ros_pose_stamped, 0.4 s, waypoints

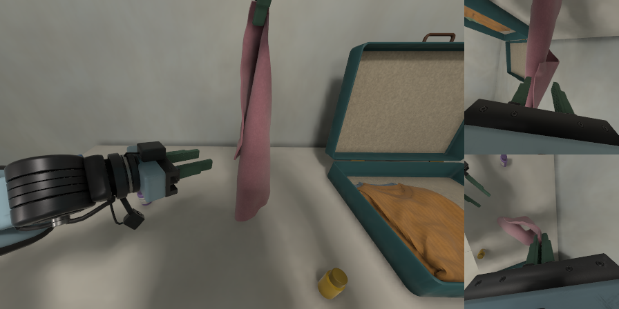R 577 -48 572, 47 14 -87, 87 11 49, 3. L 474 70 325, 64 -73 -25, 75 66 0, 41. Base. Head 0 34. Camera 205 0 522, 83 0 -57, 0 -100 0
right_pose: {position: {x: 0.5766, y: -0.0479, z: 0.5717}, orientation: {x: 0.630, y: 0.733, z: 0.216, w: 0.136}}
right_gripper: {position: 0.0030}
left_pose: {position: {x: 0.4740, y: 0.0700, z: 0.3250}, orientation: {x: 0.325, y: 0.720, z: -0.255, w: 0.557}}
left_gripper: {position: 0.0413}
base: {forward: 0.0000, left: 0.0000, turn_left: 0.000}
head: {pan: 0.000, tilt: 0.600}

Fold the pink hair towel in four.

right_pose: {position: {x: 0.5766, y: -0.0479, z: 0.5720}, orientation: {x: 0.631, y: 0.733, z: 0.216, w: 0.136}}
right_gripper: {position: 0.0000}
left_pose: {position: {x: 0.4758, y: 0.0653, z: 0.3246}, orientation: {x: 0.316, y: 0.726, z: -0.247, w: 0.558}}
left_gripper: {position: 0.0383}
base: {forward: 0.0000, left: 0.0001, turn_left: 0.000}
